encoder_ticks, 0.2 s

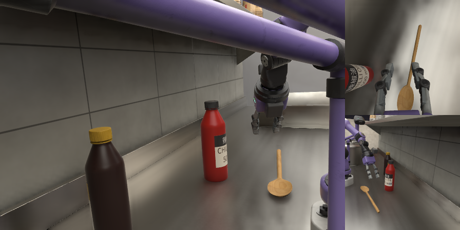R joints 15 -13 145 22 15 -158, 238 -161 973, 37 -47 -80, -75 -66 3, 35. Camera -69 411 1126, 74 -65 -16, -67 -74 -8
2219,1905,3702,2296,2218,245,35

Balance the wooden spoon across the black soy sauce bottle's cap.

2225,2074,3705,2364,2040,374,35
